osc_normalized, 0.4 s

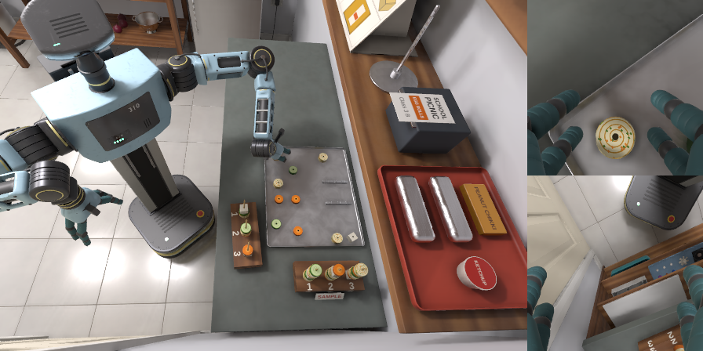R 301 -219 273, 0 0 -100, -39 92 0, 112, tips 19 -66 131, 19 66 131, -19 66 131, -19 -66 131. L 371 463 51, -11 64 -76, 98 17 0, 59, tips 19 38 132, 19 -38 131, -19 -38 131, -19 38 131. Base. Camera 765 -105 1027, -31 38 -87, 68 73 8

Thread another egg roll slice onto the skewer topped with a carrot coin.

[0.000, 0.000, 0.000, 0.000, 0.000, 0.000, -1.00, 0.000, 0.000, 0.000, 0.000, 0.000, 0.000, 0.000, 0.000, 0.000, 0.000, 0.000, 0.000, 0.003, -0.001, -0.051, 0.000, 0.000, 0.000, 0.31, 0.000, -0.038, 0.000, 0.000, 0.027, 0.001, 0.000, 0.032, 0.000, 0.000, -0.027, 0.001, 0.000, 0.000, 0.000]
